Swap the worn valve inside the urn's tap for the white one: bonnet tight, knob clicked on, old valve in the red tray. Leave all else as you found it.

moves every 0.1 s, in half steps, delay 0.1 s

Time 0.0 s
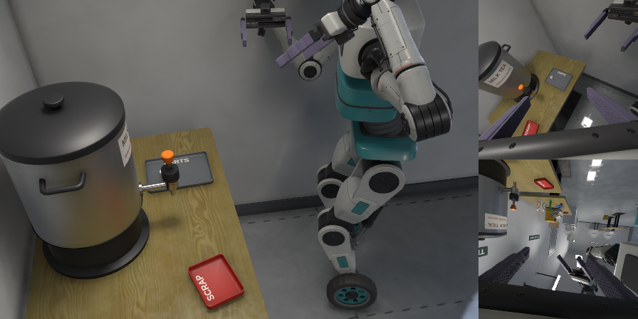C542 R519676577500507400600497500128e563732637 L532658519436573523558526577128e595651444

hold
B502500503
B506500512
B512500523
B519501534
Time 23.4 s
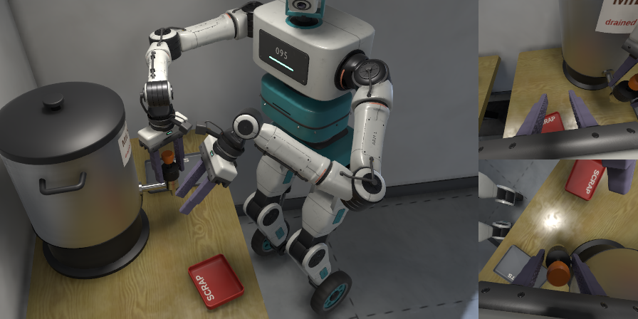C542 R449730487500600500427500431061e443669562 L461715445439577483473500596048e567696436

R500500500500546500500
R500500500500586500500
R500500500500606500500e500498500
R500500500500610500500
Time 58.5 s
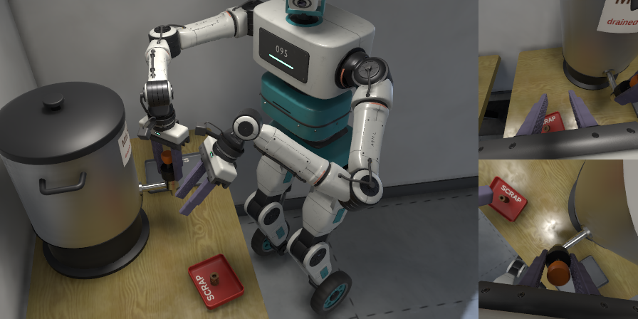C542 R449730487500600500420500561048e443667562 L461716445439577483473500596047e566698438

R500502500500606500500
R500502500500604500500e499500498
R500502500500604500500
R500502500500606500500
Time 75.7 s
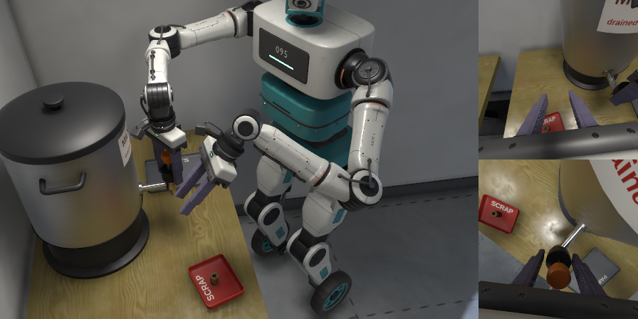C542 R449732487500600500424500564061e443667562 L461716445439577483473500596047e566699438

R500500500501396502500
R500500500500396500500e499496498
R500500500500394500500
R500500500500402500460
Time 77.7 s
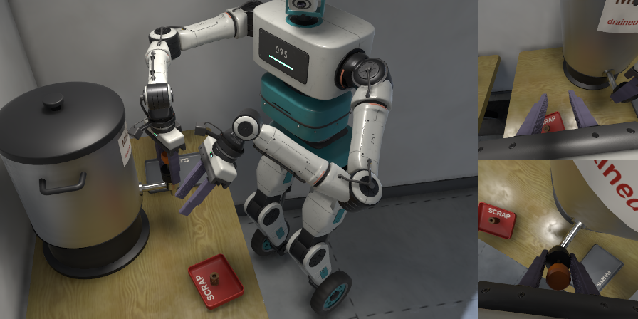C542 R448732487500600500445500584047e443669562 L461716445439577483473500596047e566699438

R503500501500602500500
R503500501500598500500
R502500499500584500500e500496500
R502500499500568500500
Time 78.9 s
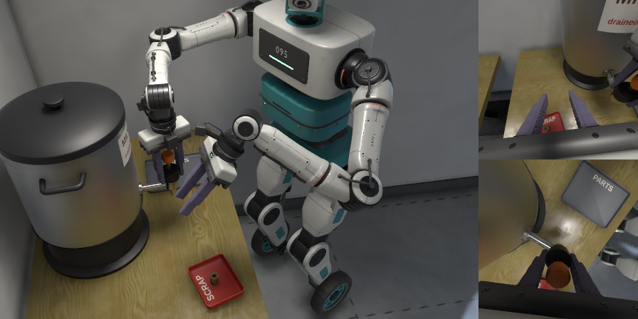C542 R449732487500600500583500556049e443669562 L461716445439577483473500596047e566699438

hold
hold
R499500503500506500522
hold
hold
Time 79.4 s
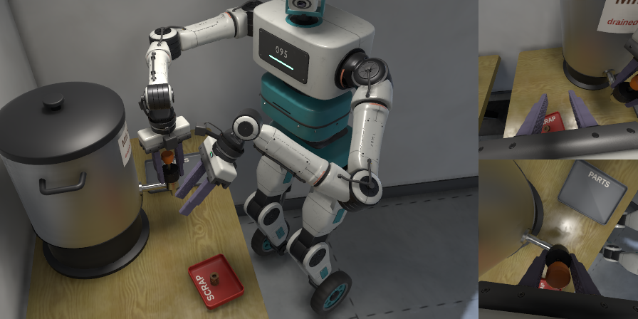C542 R449732487500600500585500552048e443668562 L461716445439577483473500596047e566699438

hold
hold
R498500501
hold
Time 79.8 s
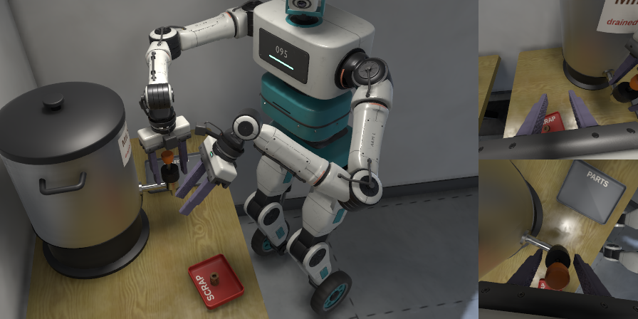C542 R449732487500600500586500551070e443669562 L461716445439577483473500596047e566699438

R500500500e498478501 Le498500501
Re501452502
Re504446498
Re506450499
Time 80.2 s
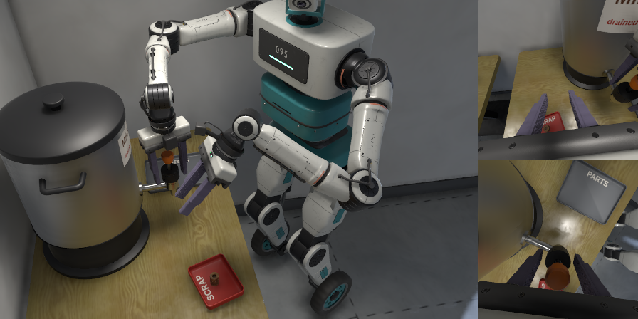C542 R449732487500600500586500550070e443664562 L461716445439577483473500596047e566699438

Re510448497
Re513448495
Re517448494
Re520452490
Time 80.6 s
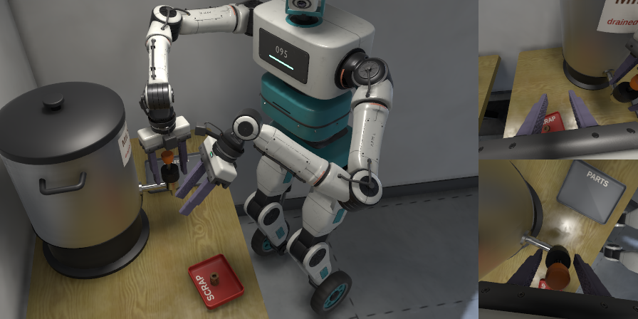C542 R449732487500600500586500550070e445652562 L461716445439577483473500596047e566699438

R500480500e516458496
R500452500e511464504
R500422500e509464509
R500398500e514456511
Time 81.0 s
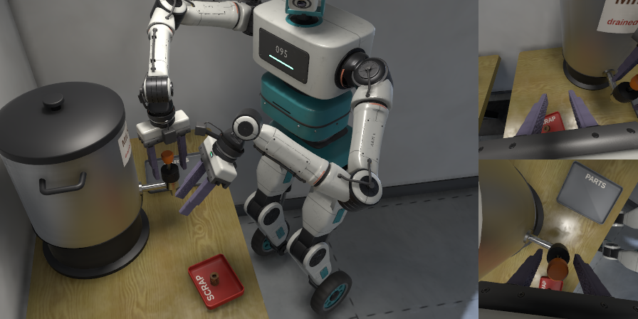C542 R449727487500600500586500550070e449643561 L461716445439577483473500596047e566699438

R503396505495500503500e510448524
R508410512488500506500e501446547
R512438523479500511500
R515464533472500516500
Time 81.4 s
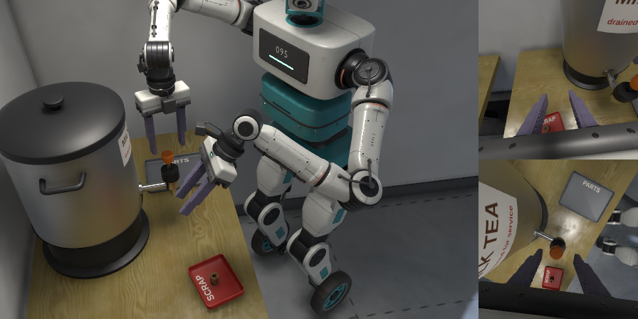C542 R450704489496600493586507550070e450632567 L461716445439577483473500596047e566699438

R520482539469500518500
R524490544468498516500e505450598
R531492547473498514500e552410584
R532490549480500510500e594388562
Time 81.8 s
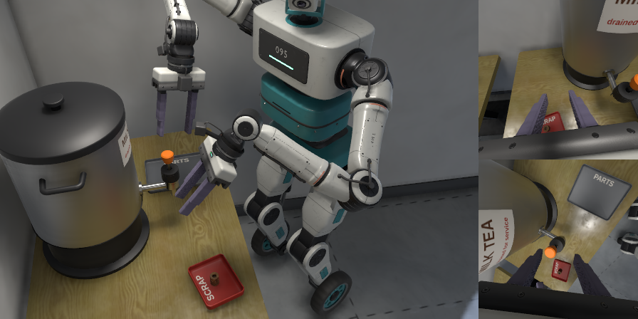C542 R454701498484594469584530546070e449622588 L461716445439577483473500596047e566699438

R521492537489500505500e583418536
R506496517e539468516
Re506494504
hold
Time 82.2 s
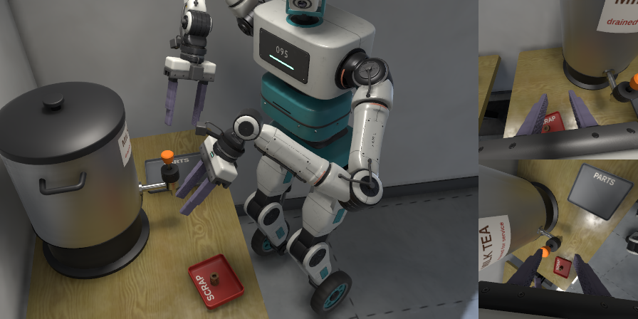C542 R458699504480591463582536544070e464605597 L461716445439577483473500596047e566699438

R502498499500500500500
hold
hold
hold
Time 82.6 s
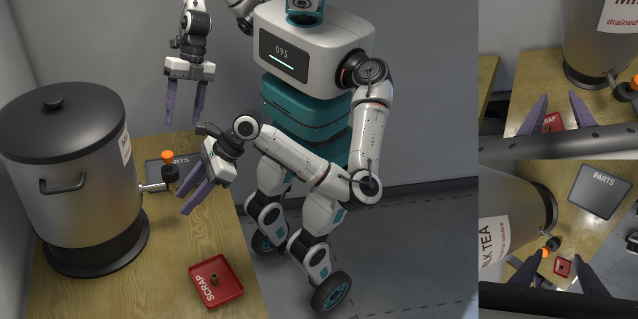C542 R458699504480591463582536544070e464605597 L461716445439577483473500596047e566699438

hold
hold
hold
hold
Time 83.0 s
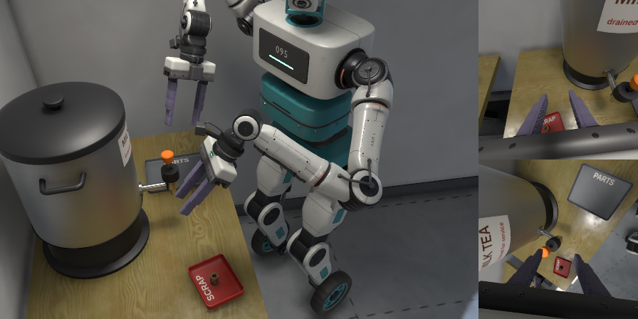C542 R458699504480591463582536544070e464605597 L461716445439577483473500596047e566699438

hold
hold
hold
hold
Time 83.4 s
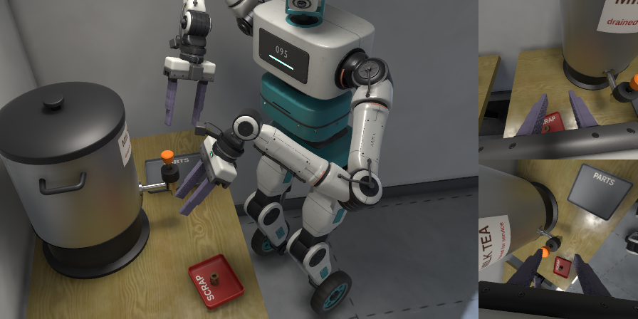C542 R458699504480591463582536544070e464605597 L461716445439577483473500596047e566699438

done
